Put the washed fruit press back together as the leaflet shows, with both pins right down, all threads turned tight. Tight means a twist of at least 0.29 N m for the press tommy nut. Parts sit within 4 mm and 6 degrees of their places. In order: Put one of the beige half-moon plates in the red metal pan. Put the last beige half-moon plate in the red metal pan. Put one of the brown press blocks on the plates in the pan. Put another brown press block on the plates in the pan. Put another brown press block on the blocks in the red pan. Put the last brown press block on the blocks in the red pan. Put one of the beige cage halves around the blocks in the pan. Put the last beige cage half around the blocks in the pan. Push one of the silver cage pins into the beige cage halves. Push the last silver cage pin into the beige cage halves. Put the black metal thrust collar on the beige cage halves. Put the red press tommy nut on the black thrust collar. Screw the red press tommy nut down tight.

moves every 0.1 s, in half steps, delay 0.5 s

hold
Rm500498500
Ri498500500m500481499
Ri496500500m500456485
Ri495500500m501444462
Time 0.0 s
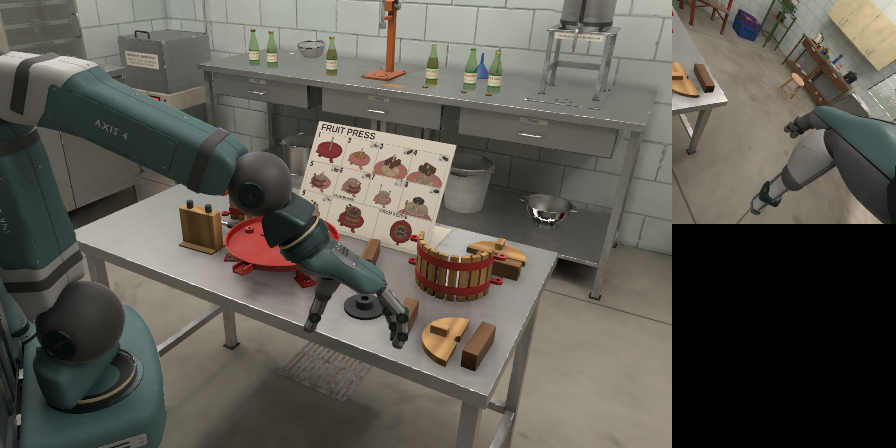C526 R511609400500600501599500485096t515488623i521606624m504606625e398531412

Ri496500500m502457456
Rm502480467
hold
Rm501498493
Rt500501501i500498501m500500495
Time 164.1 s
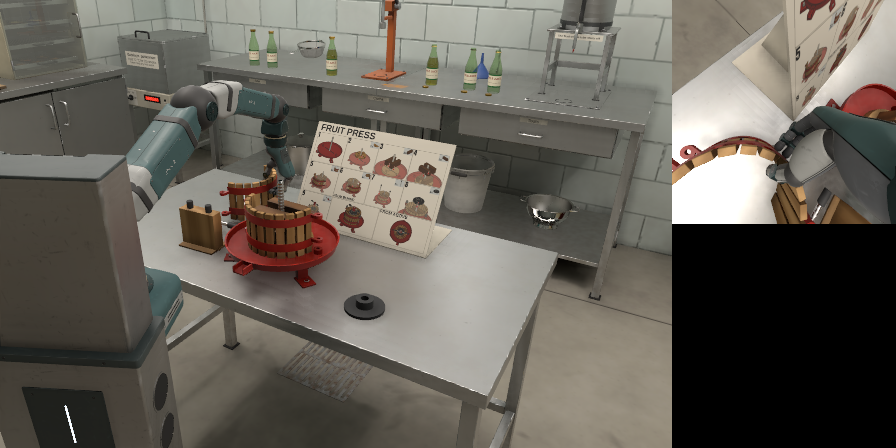C526 R456650628448580530569560460021t515526625i521561625m504561626e428572540

Rt501515496i499492497
R499494502t501514496i500491497m500492497
R499480502i500491497m500492497
R501460498500496500500t500509498i500491497
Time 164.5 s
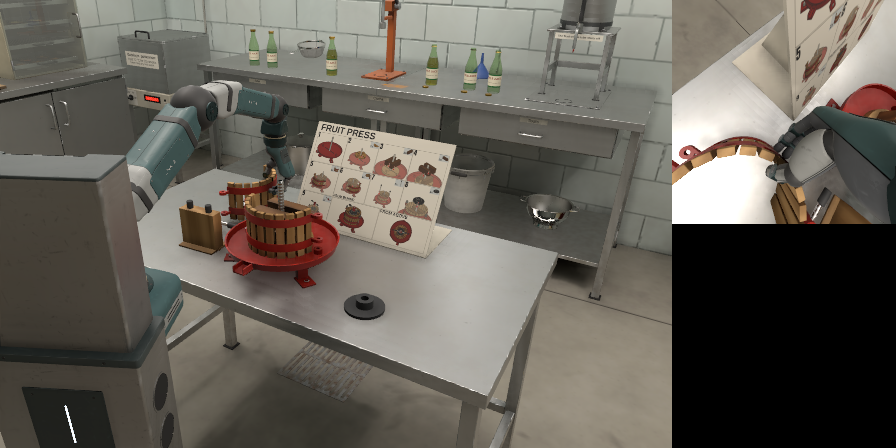C526 R456650628448580530569560460019t515526625i521559626m504560625e428572540

R505442493503494499500
R511434485503486499500
R517432475503474499500
R524434469503468497500
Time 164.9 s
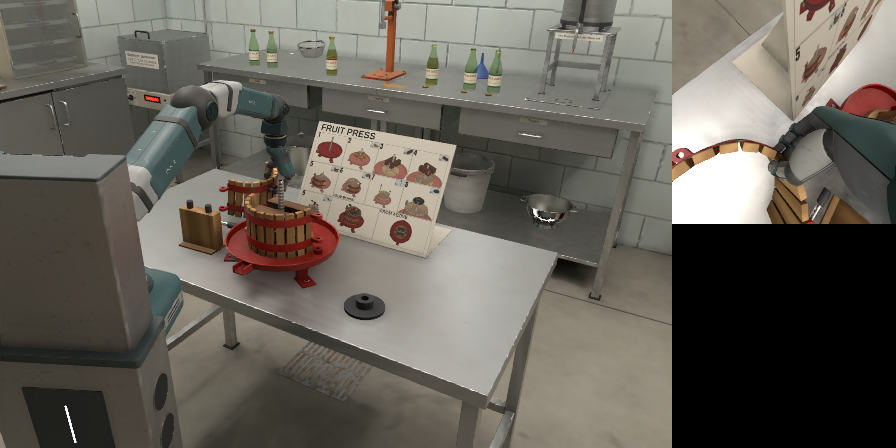C526 R456650628448580530569560459011t516532623i521558625m504558625e428572540

R525436467503464497500
R523440466503464497500
R523442466503464497500
R522440468503464497500
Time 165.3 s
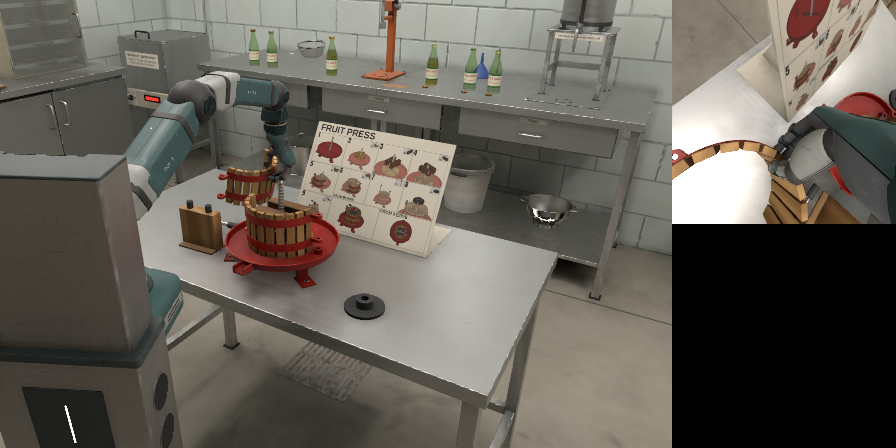C526 R457639626447580528571560464010t516532624i521556625m504557625e428568537

R524440469502464496500
R522440468502464496500
R522442468502464494500
R521442467502462494500
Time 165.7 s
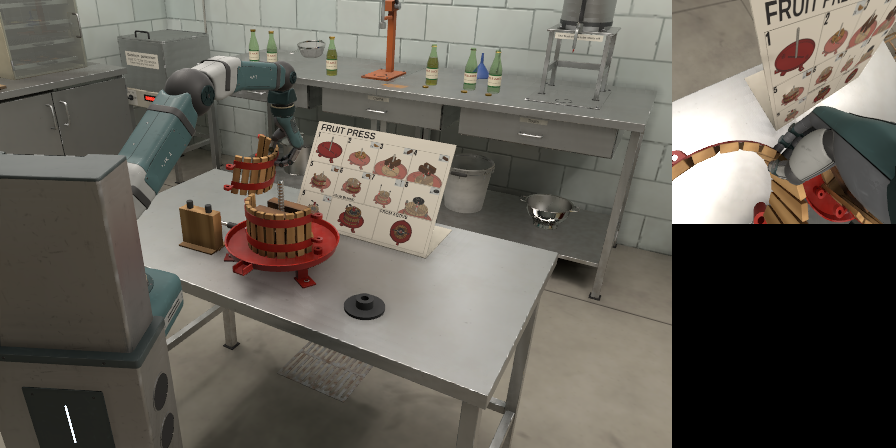C526 R462625619443580515579559486010t516532624i521556624m504556625e429561531

R521442467502464494500
R521442467501464494500
R520442469500464496500
R520442469501464494500
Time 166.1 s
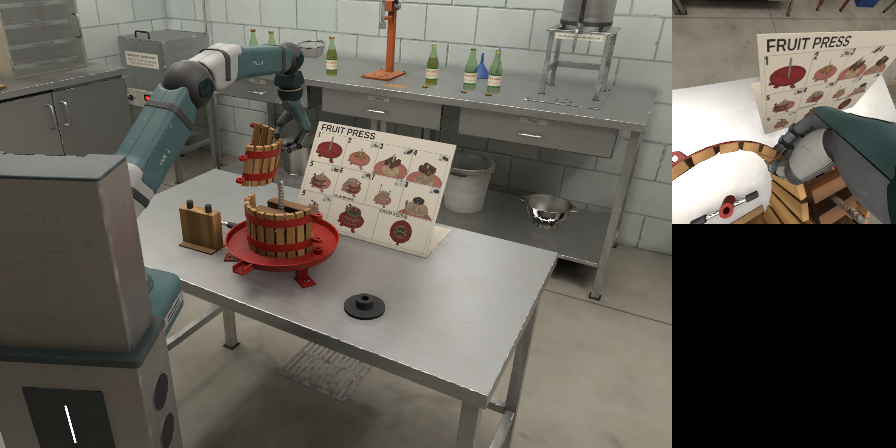C526 R467613611443582501582557510010t516532624i521556624m504556625e430556526

R520444469501464494500
R518446469501464494500
R520452469499464493500t500511497i499494498
R520462469499464493500
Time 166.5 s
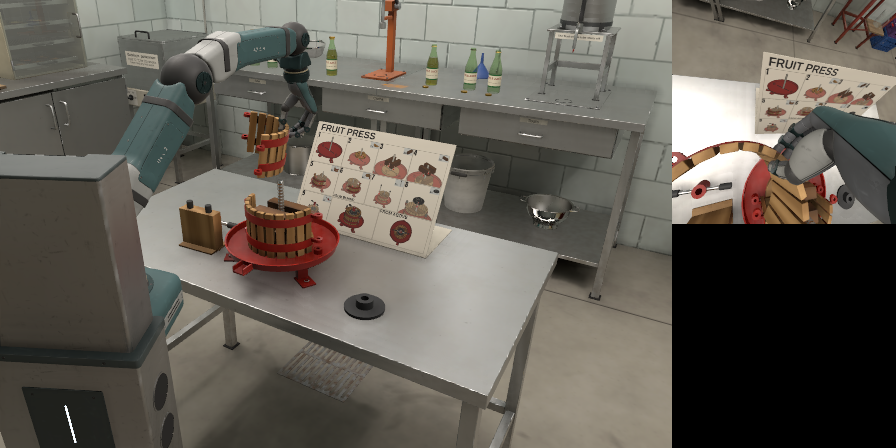C526 R472600603449585487578552534010t516531624i521556624m504556625e431553522

R520474469499464493500
R521496472499466493500
R521526476498468495500
R518548484498476495500
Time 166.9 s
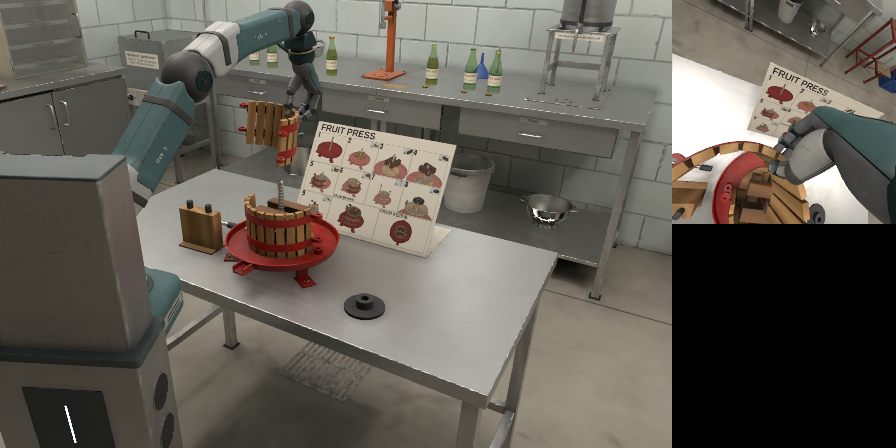C526 R477588596459588475569548554010t516531624i521556624m504556625e432551519

R511560494499486497500
R505554498
R502540501
R502522501500500500500
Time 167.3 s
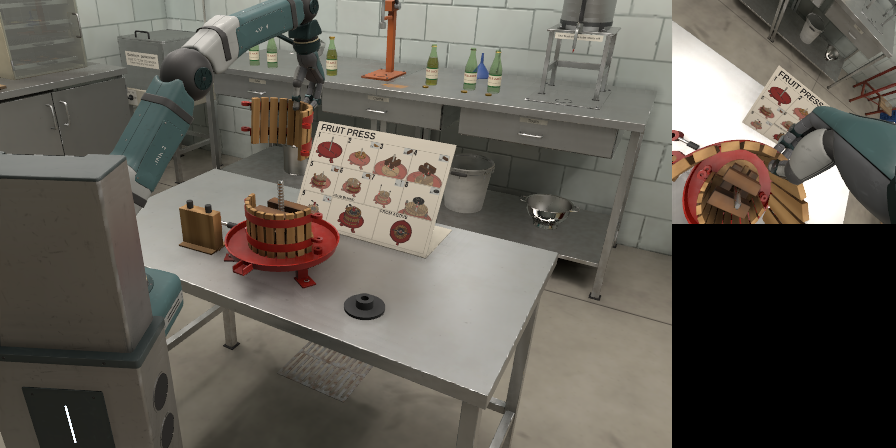C526 R482583589473590465554544571009t516532624i521556625m504556625e433549516

R502510501
hold
R500500500
hold
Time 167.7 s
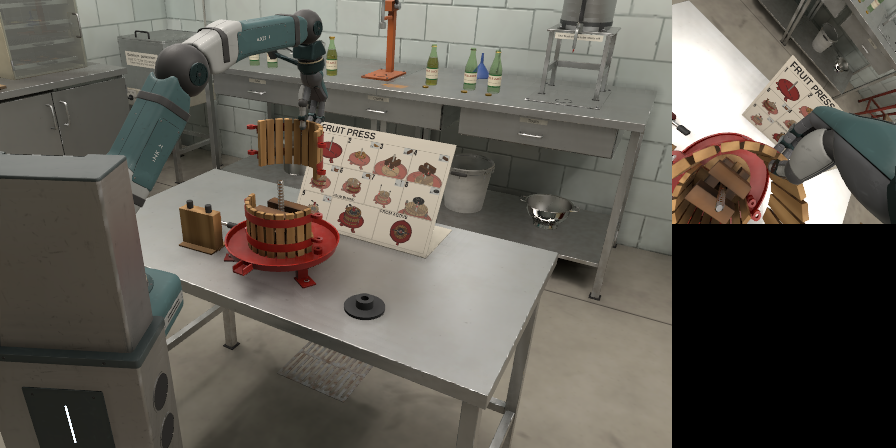C526 R485595587480590461546544577009t515532624i521556625m504556625e432547513

hold
R498520499500498500500
R498544499501496498500
R498560499503496497500
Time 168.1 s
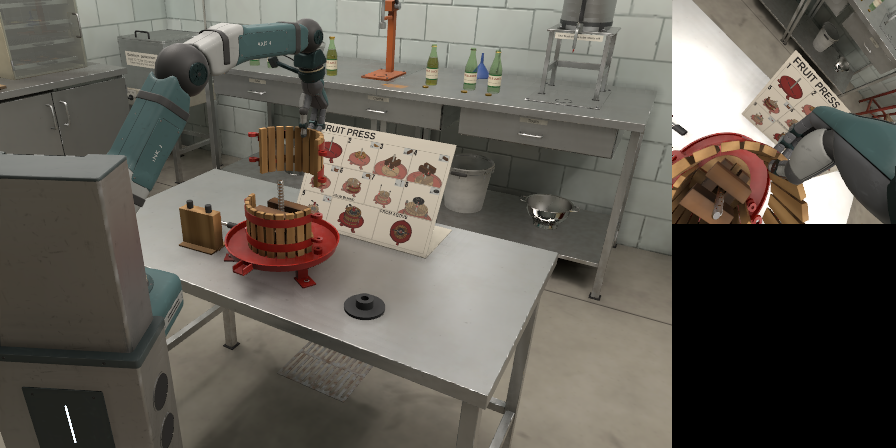C526 R485599587480590461546544577009t515532624i521556625m504556625e432547513

R498568499503496497500
R498564499503496497500
R498560499
R499556497501498498500
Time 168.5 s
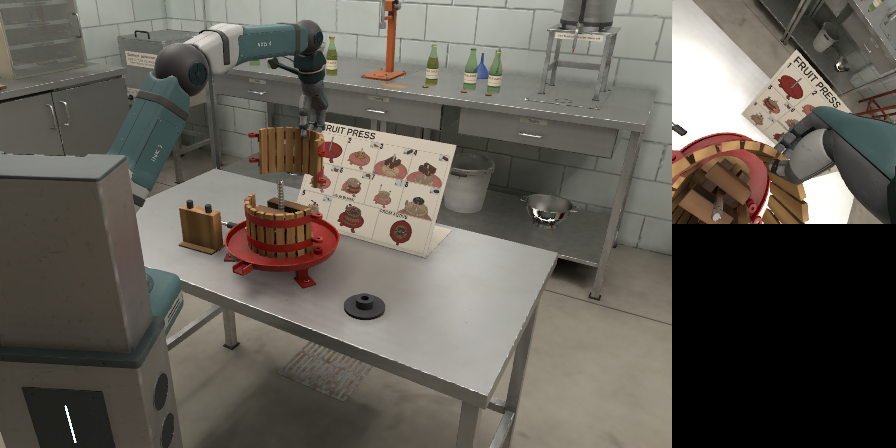C526 R485601587480590461546543577009t516532624i521556625m504556625e432546513

R500552500
R500540500
R500528500500500500500
R500514500
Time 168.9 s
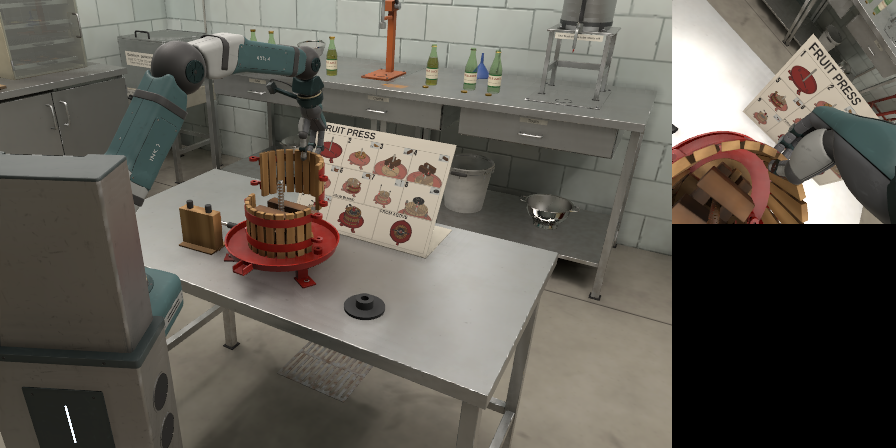C526 R485615587484591463545541580009t516532624i521556625m504556625e431545512

R499506497
hold
R500498500
R502498501500500500500
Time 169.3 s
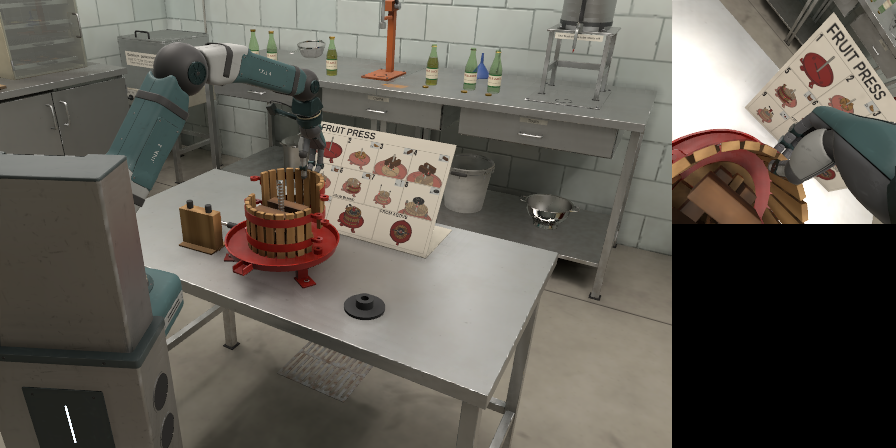C526 R485627587485592463544540580009t516532624i521556625m504556625e431546513

hold
hold
Rt499510497
R500498500
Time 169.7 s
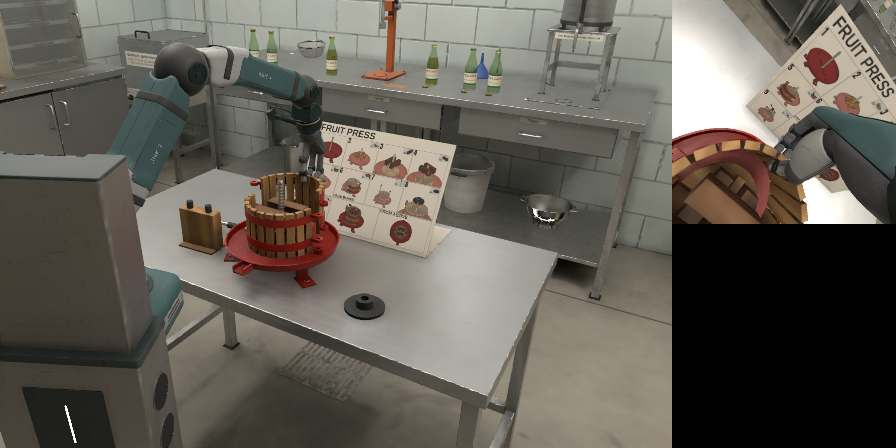C526 R485630587485592463544539581009t516532624i521556625m504556625e431547513

R500506500
R500514500500498500500
R500520500
R500520500501498498500
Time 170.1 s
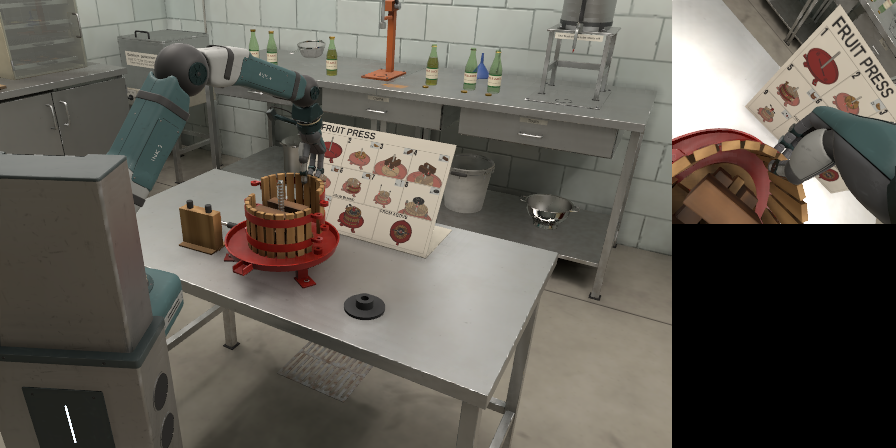C526 R485630587485592464544539581009t516532624i521556625m504556625e432547513

R498520495
R496514489
R492508483
R489500480
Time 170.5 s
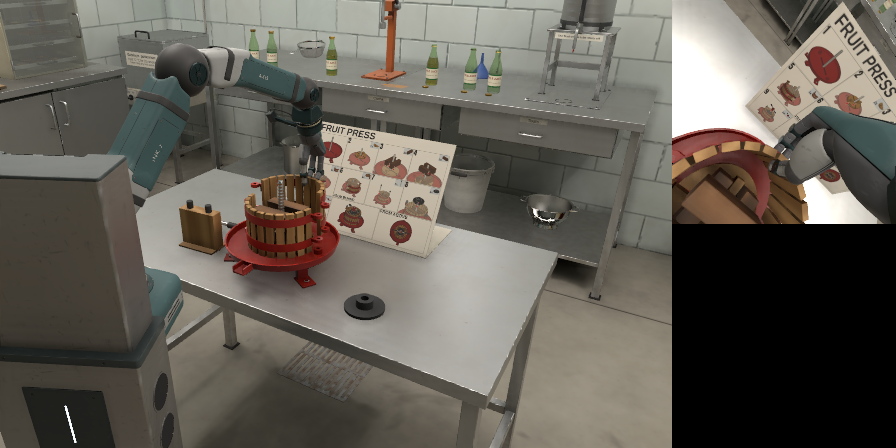C526 R485632587486592464544539581009t515532624i521556625m504556625e432547513

R488498477
R487498479
R490500483499502502500
R494500489
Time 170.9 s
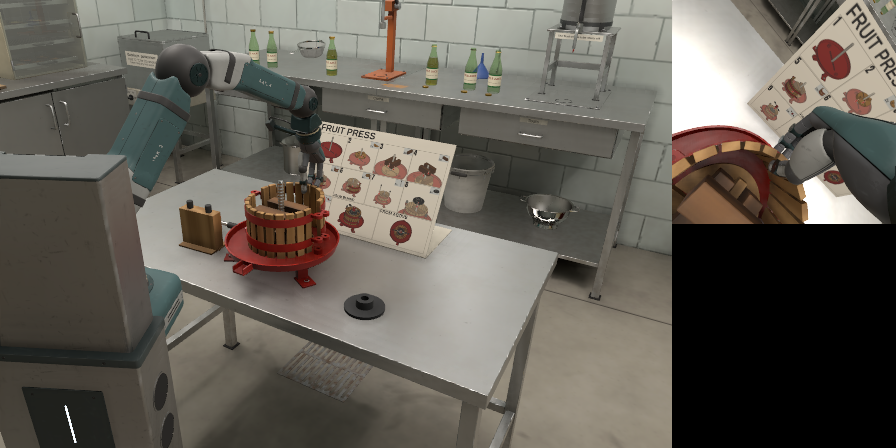C526 R485636586487592464544538582009t515532624i521556625m504556625e432547513

R497500492
hold
hold
hold
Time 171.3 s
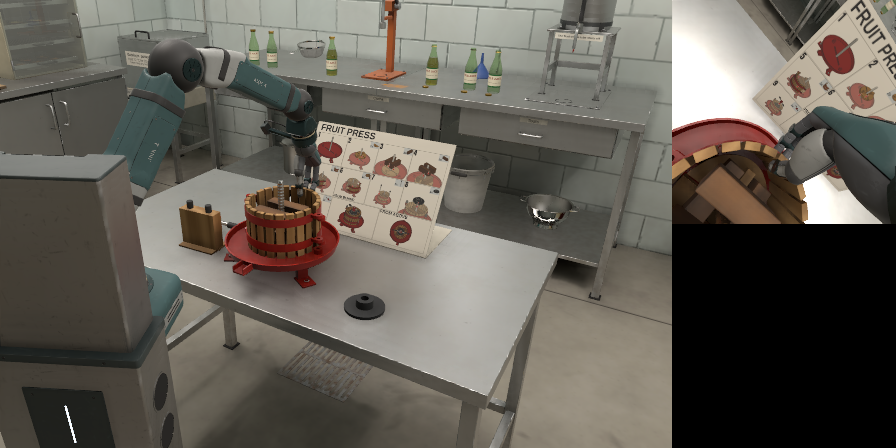C526 R482637582487592464544538582009t515532624i521556625m504556625e430544510

hold
R501502498500500500500t500505499i500497499m500498499
Rt501500500i500501500m500500501
Rt500498500i500502500m500502500
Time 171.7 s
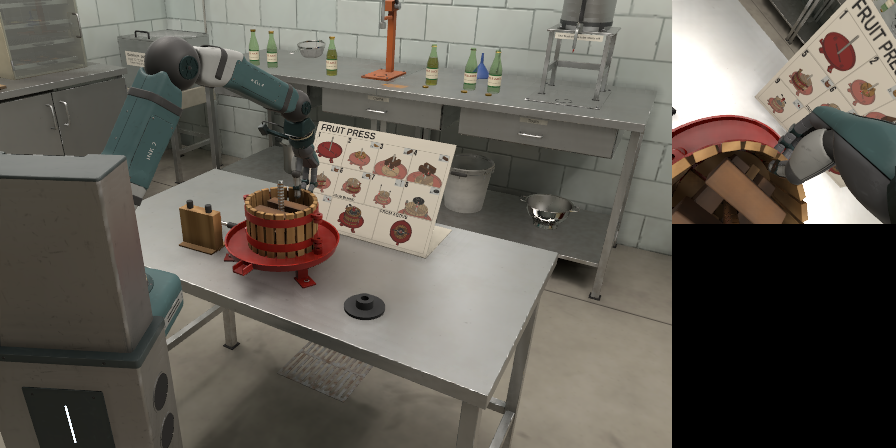C526 R481637580486592464544538581009t515532624i521556625m504556624e429543509

R500500500t500496500i500505500m500505500
Rt499493500i500510501m500512500
Rt500493500i500510501
Rt500498500
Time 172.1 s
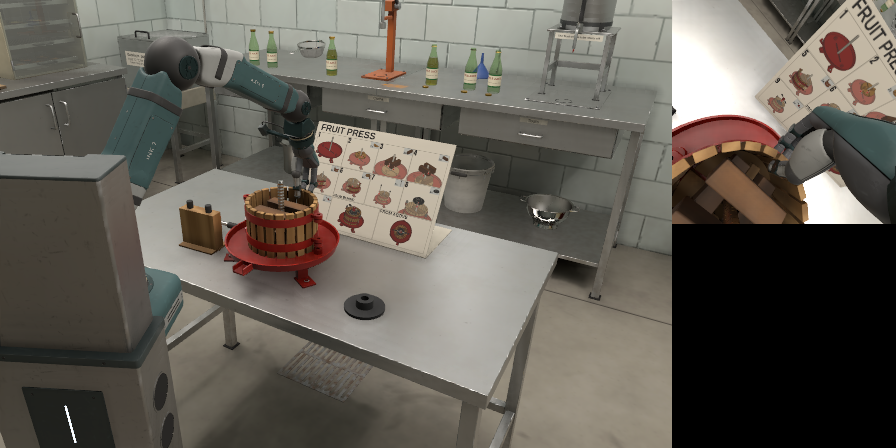C526 R481637580486592464544538581010t515531624i521556625m504556624e429543509

hold
hold
hold
R500496500
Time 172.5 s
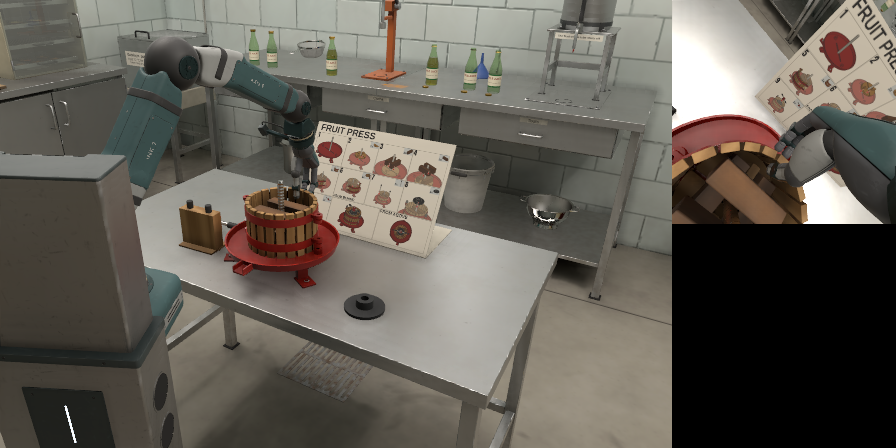C526 R481637580486592464544538581022t515526624i521563625m504563625e429543509

R500486500
R500476500
R500472500
R500468500
R500466500
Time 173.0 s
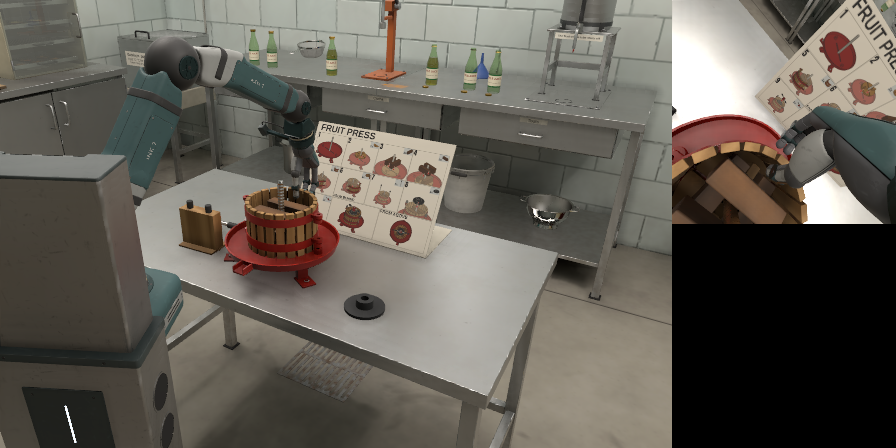C526 R481637580486592464544538581028t515525624i521568626m504568625e429543509

R492466508501498498500
R481468518503496497500
R465474535508494497500
R449482552511492494500
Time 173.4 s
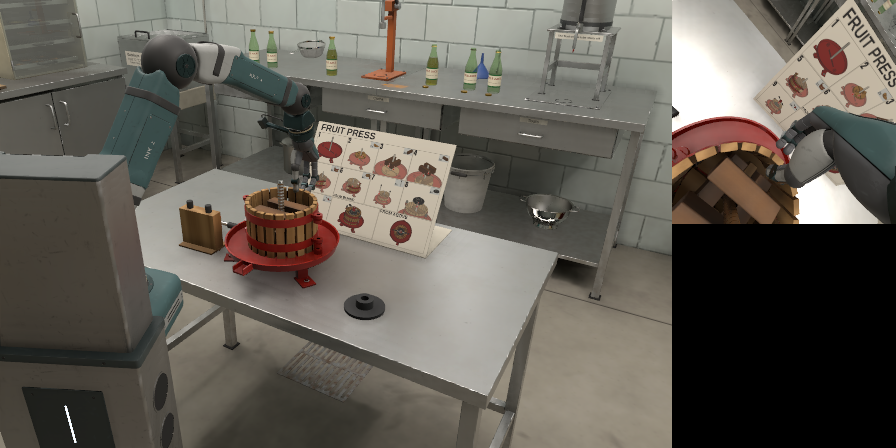C526 R481632580486592464544538581028t515525624i521568626m504568625e428542508

R437488566516490494500
R429488574518488495500
R427486573518490495500
R432488567517490496500
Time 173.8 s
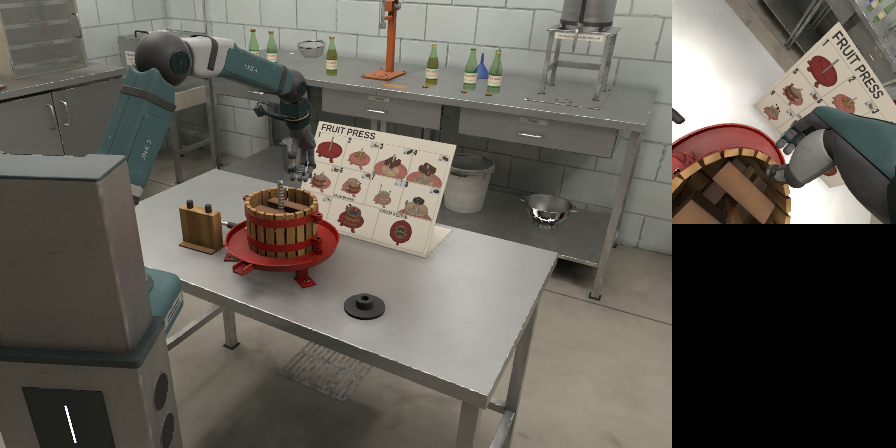C526 R478624583488593466543536583028t515525624i521568626m504568625e426541506

R442490558514492497500
R453492547512494498500
R469496530509496499500
R486498513
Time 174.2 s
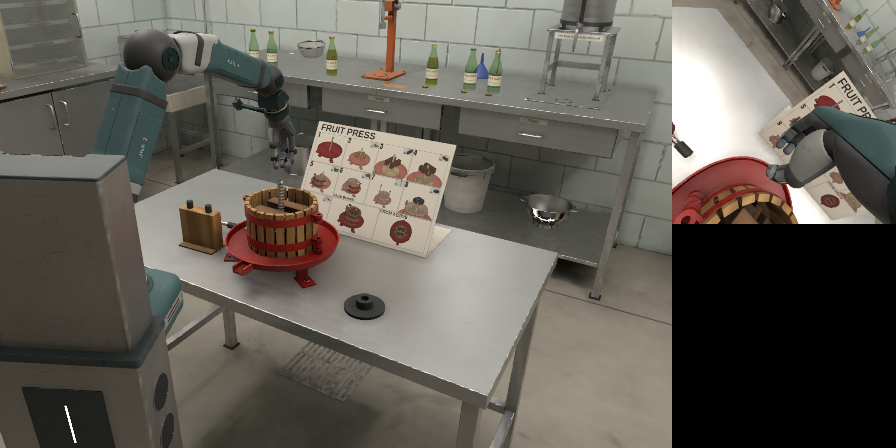C526 R465622598495597476538524590028t515525624i521568626m504568625e420540508

R495500502
hold
hold
B497500501
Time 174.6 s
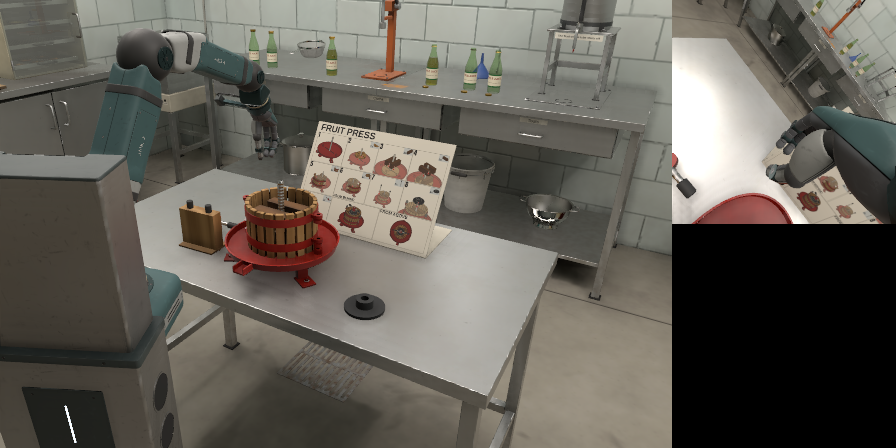C526 R454619610498599485533515593028t515525624i521568626m504568625e416540510

B487500503
B472500505
B459500508
B449500510
